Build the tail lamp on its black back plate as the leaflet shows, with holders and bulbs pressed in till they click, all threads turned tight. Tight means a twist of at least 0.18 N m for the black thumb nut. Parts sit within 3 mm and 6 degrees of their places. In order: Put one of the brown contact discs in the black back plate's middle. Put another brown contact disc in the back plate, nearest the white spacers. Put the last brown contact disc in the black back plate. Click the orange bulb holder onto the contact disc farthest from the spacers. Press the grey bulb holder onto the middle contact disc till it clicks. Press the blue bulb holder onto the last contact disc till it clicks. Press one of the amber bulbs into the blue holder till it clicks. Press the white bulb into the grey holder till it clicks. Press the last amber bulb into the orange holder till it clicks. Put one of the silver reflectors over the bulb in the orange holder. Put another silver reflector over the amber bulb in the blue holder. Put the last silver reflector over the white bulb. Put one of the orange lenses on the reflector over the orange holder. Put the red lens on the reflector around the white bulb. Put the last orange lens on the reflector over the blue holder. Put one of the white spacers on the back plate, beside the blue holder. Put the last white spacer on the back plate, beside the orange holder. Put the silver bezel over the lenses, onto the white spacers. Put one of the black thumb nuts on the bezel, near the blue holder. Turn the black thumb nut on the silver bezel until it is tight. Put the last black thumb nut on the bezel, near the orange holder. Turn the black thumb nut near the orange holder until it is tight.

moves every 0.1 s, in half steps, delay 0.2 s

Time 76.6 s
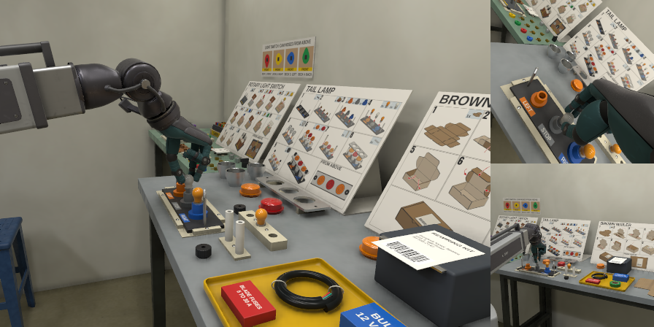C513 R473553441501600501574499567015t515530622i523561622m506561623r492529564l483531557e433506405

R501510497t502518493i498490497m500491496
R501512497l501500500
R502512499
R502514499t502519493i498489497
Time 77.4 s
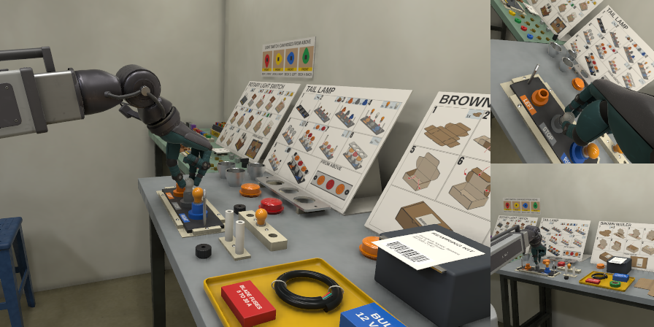C513 R473555441501600501574498567013t515532621i524560622m506560622r492529564l483531557e433509405

hold
R502512499t502519493i498490497m500491496
R502508499t501507498i499497499m500497499
R502504499t500499500i500501500m500501500r500500501
R502500499r500500501
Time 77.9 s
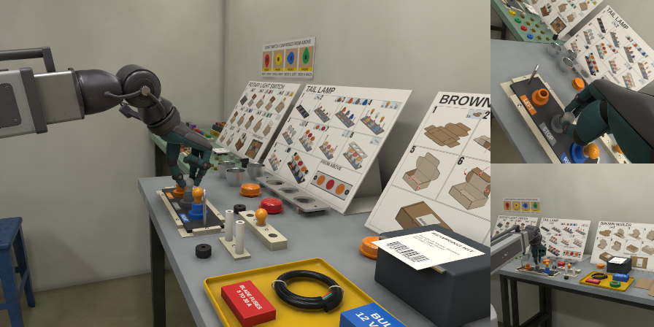C513 R473555441501600501574498567014t515531621i524561622m506561622r492529564l483531557e433509405

Ri500501500m500501500r500500499
R501494497t500500499i500501500m500501500r500500499
R501482497t500498500i500503500m500503500
R504468495500502500500t500493500i500508500m500509500r500500503l500500503
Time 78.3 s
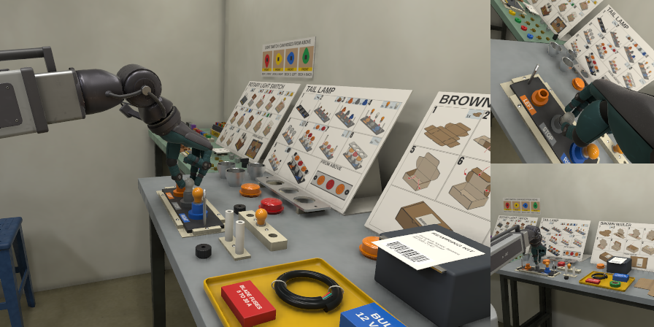C513 R473555441501600501574499567018t515529621i524563623m506563622r492529565l483531557e433508405

R517464484501510502500t500491500i500510500m500511500r499501506l499500505
R534466471501518502500t500494500l500500509
R552478457500528500500i500504500l500500505
R565492447500534500500r500501503l500500506
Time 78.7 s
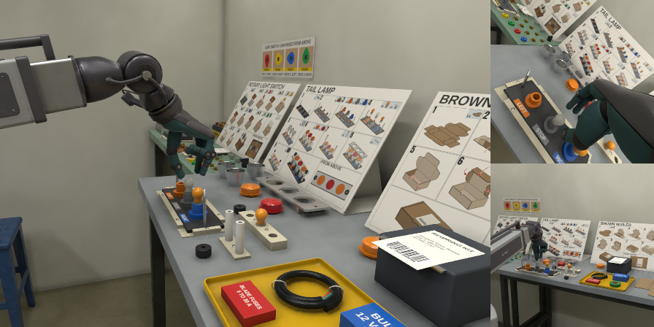C513 R476548438500600501579499562036t515522621i524572623m506573622r492530570l482531562e435502404

R569502443498536501500r500501503l500500505
R569508443498538501500r500501503
R569512443500538500500r499501503l501501502
R571514442500538500500l501501502
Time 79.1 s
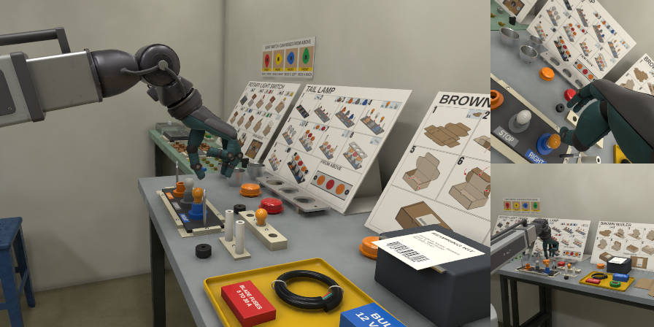C513 R491547426500600501592500538038t515521621i524573623m506574622r492531575l482531568e445501400

R568518446498536501500r500500502
R566522449497534499500l500501502
R550520462499526498500
R533518476499518498500
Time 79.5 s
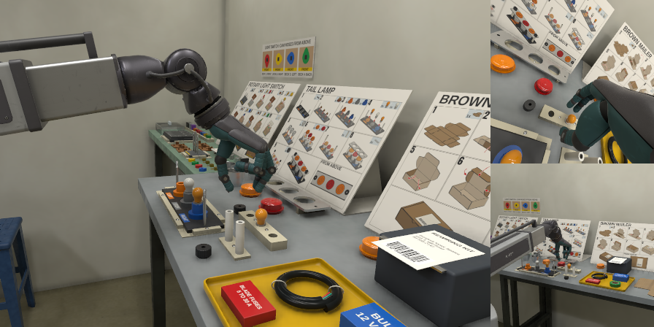C513 R506551414499600500599501512038t515521621i524573623m506574622r491532578l482531570e456504397

R517512489
hold
R501500497500500500500
hold
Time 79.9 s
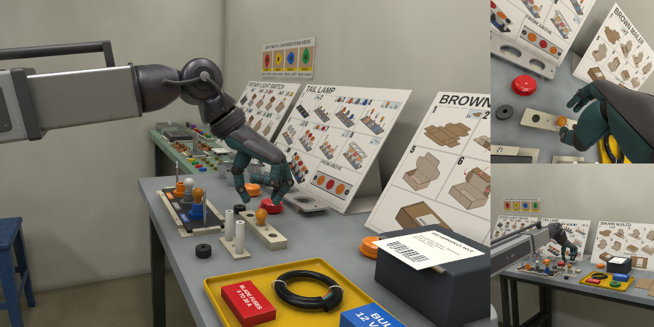C513 R510554411500600500600500504038t515521621i524573623m506574622r492531578l482532570e459506397

Rm500499500
R502510499t500504500i500497500m500496500
R502520499
R502526499m500496500
R502526499t500503500i500497500m500496500
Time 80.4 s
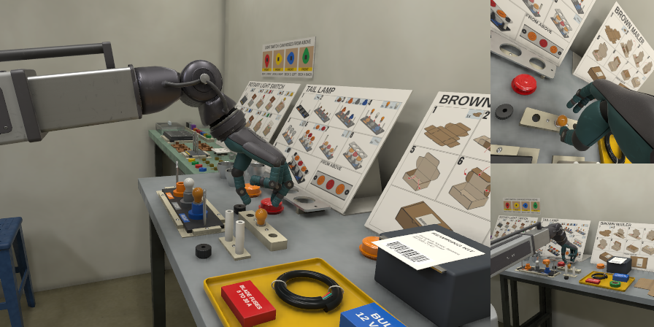C513 R510556411500600500600500504032t515524621i524571623m506571622r492531578l482532570e459508397

R502520499m500496500
R501512497t500503500i500498500m500496500
R501506497t500503500i500497500m500496500
Rm500496500
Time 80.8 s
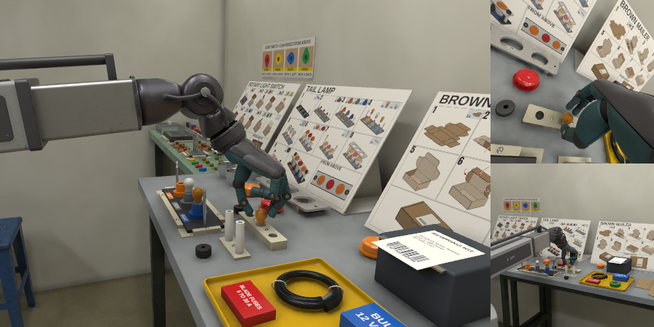C513 R510560411500600500600500504025t515527621i524568623m506566622r492531578l482532570e459511397

Rt500503500i500497500m500496500
Rt500503500i500497500m500496500
Rt500503500m500496500
Rt500499500i500497500m500501500
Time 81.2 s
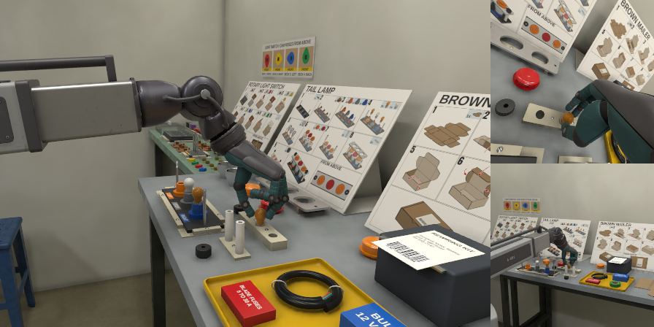C513 R510560411500600500600500504019t515529622i524565623m506562623r492532578l482532570e459512397

Ri500497500
R502502499i500497500
Ri500496499
Rt500502500i499500500m500499500
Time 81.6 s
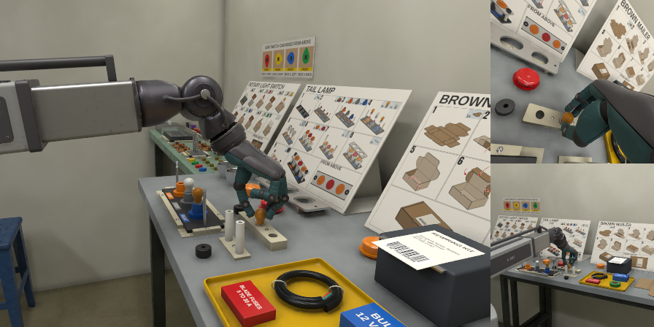C513 R510560411500600500600500504019t515528622i524562623m506563623r492531578l482532570e460512397

Rt500507499i499499500m500497499r500499498l501500499
Rt500506499r500499496l501499497
Rt500505499i499497500m500497499r500499496l502499496
Rt501506498i499496499m500496498r500499496l502499496
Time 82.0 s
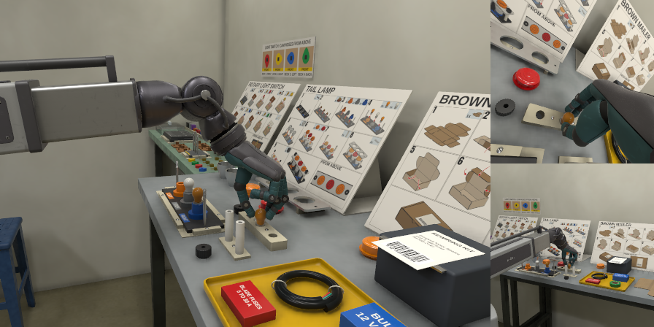C513 R510560411500600500600500504016t515530622i524562623m506562623r492531576l482532569e460512397

Rr500499496l502500496
Rt501508498i500495499m500495499r500499496l501500496
Rr500499496l501500496
Rt500509498r500499496l501500496
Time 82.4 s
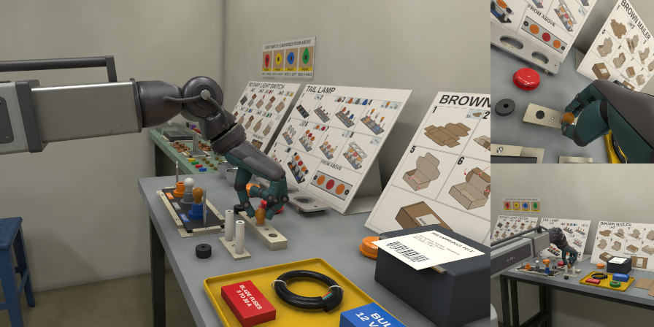C513 R510561411500600500600500504016t515530622i523561623m506561622r492530572l483531563e460512397

Ri499495499r500499496
R499498498t500510497r500499496l500500497
R499486498m500495498r500500496
R498470501t501510497r500500496
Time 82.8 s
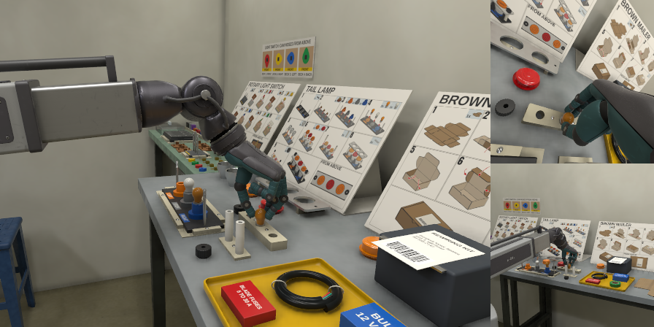C513 R510560411500600500600500504015t515530622i524561623m506561623r492528568l484531559e459512397

R486458516500498500500
R471454536500492500500i499495499r500500497
R454458554500488500500t501511497
R441464568501486502500t501512496m500494497
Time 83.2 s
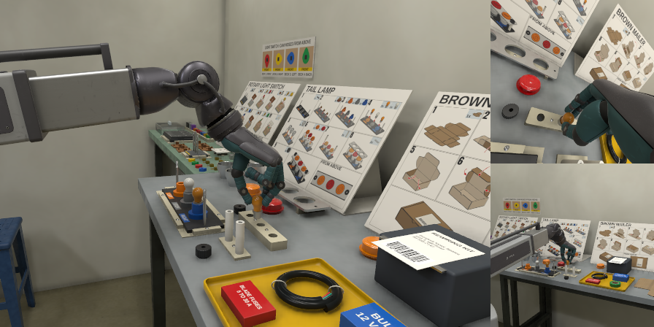C513 R507552416500600500600500507015t515530622i524560622m506561623r492528565l483530557e456505400

R433472574501484502500
R431476575500482500500l501501500
R428482574501482502500
R427488575501484502500
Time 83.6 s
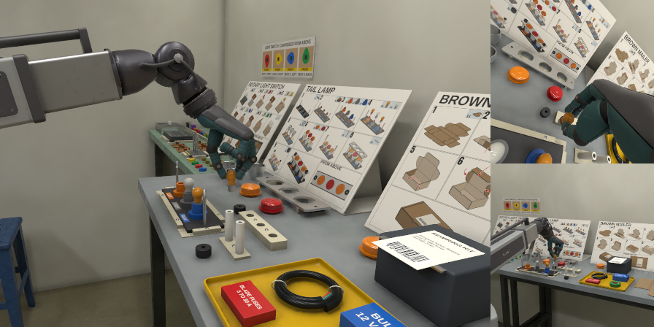C513 R492545431501600500598500518015t515531622i524560622m507561622r492528564l483531557e444500410

R427494575501484502500
R428500574503482501500
R435512569503484501500
R441524560501486502500
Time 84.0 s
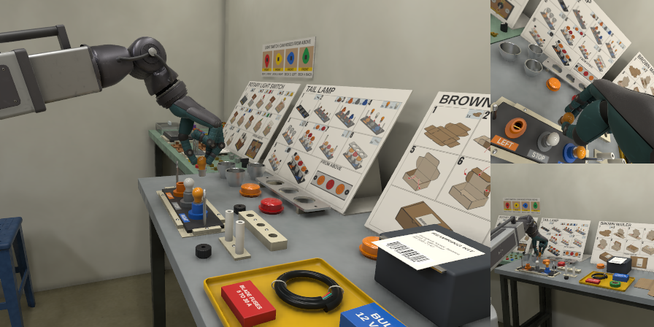C513 R476544448500600500595500531015t515531622i524560622m507561622r492528564l483531556e431498420

R463530538501490502500
R486530516
R499520503
hold
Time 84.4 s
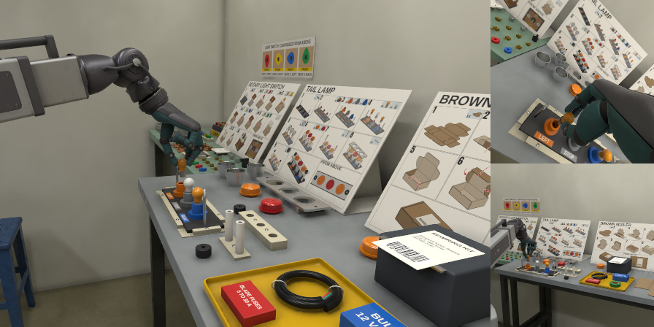C513 R467550457500600500593500537015t515531622i524560622m507561622r492528564l483531556e424503426

hold
hold
R501500497
R498502496
hold
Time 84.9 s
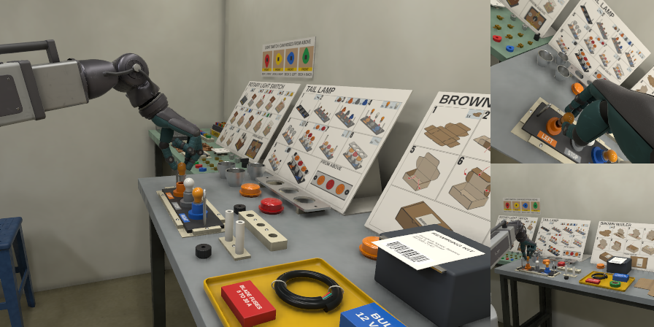C513 R466551457500600500593500537015t515531622i524560622m507561622r492528564l483531556e424504426

R502504499
R502506499
R501508497
R501506497
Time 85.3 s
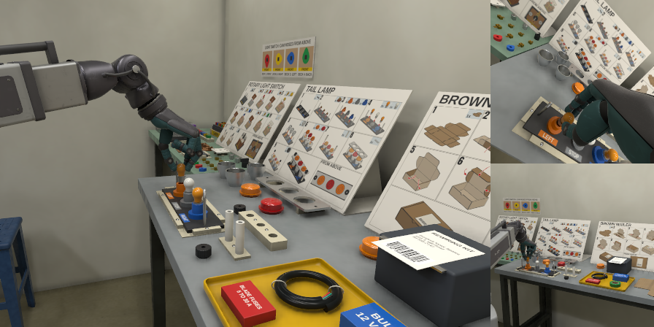C513 R466552457500600500593500537015t515531622i524560622m507561622r492528564l483531556e424505426

R502506499
hold
hold
hold
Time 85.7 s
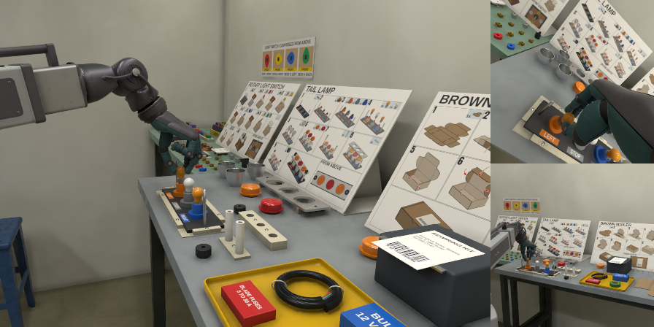C513 R466553457500600500593500537015t515531622i524560622m507561622r492528564l483531556e424506426

Rt503519493i499492498m499491497r499501499l500500502
R501506497t504524490i498489497m499488495
R501510497t504525490l500500501
R502510499t503526489i498487496m499487494
R502510499
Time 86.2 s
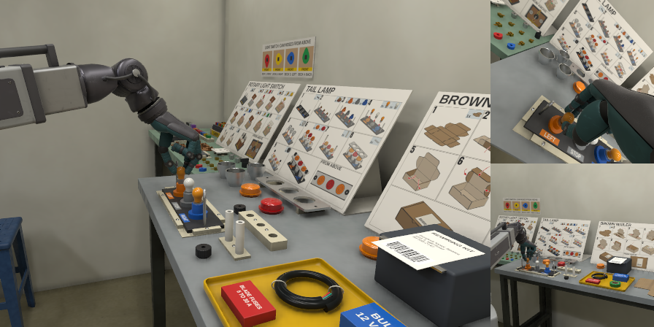C513 R466554457500600500593500537014t516531622i524560622m506560623r492529564l483531557e424507426

R502510499
R504514498
R504518498
R502518499
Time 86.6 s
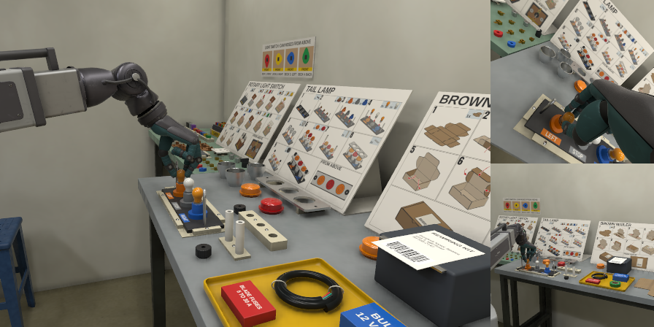C513 R466555457500600501593500537013t516532621i524560622m506560622r492529564l482531557e424508426

R502516499
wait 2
R502512499t501513496i499494499m500494498r500500499
R502508499t500501500i500501500m500501500r500500501
R502504499t500499500r499500500
R502498499i500501500r500500499
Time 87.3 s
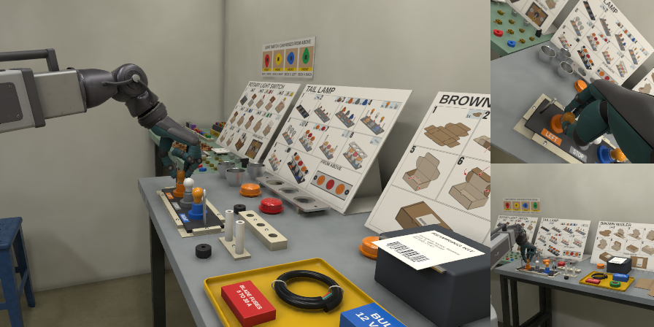C513 R466555457500600501593500537014t515531621i524560622m505560622r492529564l482531557e424508426

R501494497t500500499i500501500m500501500r500500499
R501492497i500501500m500501500
R501482497t500496500i500506500m500505500r500500501l500500501
R503470501500498500500t500492500i500513500m500509500r500500503l500501504
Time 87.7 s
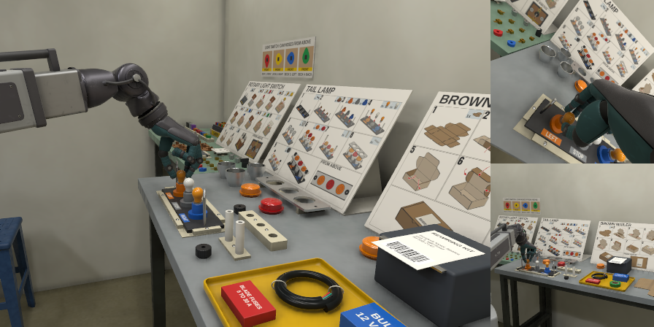C513 R466555457500600500593500537018t515529621i525562623m505563623r492529565l483531557e424507426

R511462517500494500500t500490501m500511500r500499506l500500506
R522464538500488500500t500490501i499511500m501512500r499501509l500500509
R534476564500480500500t500490500i499509500m501511500l500500506
R544492583500474500500t500489500i499510500m501511500r500502505l500501504
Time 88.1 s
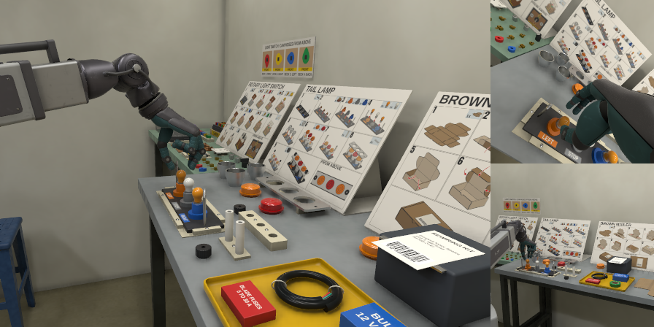C513 R467548460500600500591500540037t515521622i524574623m505573623r492528570l482531562e427501429

R546504591500472500500t500491500i500510500m500510500l500501502
R544510592502470499500t500494500r500501502l500501502
R544514592502470499500i500503500r500501502l500500504
R546518591502472499500l500500503
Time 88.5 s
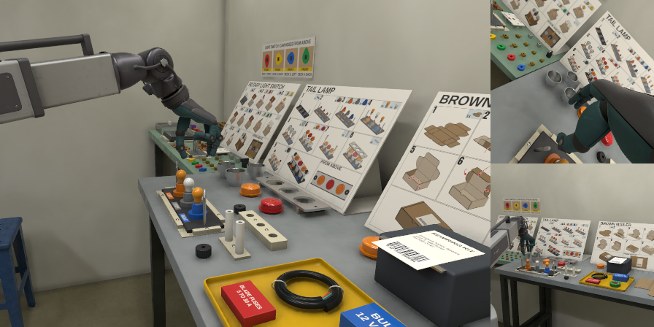C513 R476547479500600499582501557063t515509622i524587623m506586623r492531576l482532567e440500444

R549524587502472499500
R547526579502474499500
R536522556503482501500
R524518533503488501500
